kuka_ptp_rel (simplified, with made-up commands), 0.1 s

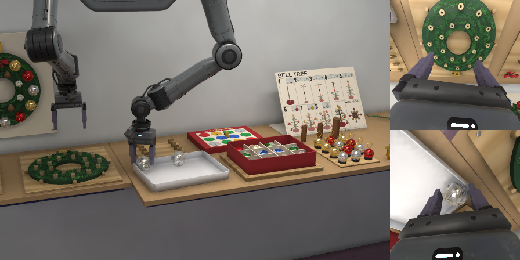R joints -2 23 -86 87 1 -64 110, 51 -38 49, 0 0 -100, 42 91 0, 63. L joints -52 3 -10 123 17 -70 -7, 119 220 179, 0 0 -100, 0 100 0, 94. Torso joints 705. Base. Camera -1883 118 818, 93 -17 -32, -18 -98 0

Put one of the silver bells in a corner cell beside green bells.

R: PTP_REL {A1 -0.01, A2 -0.03, A3 0.01, A4 -0.07, A5 0.02, A6 0.01, A7 -0.01}
R: GRIP(43.3)
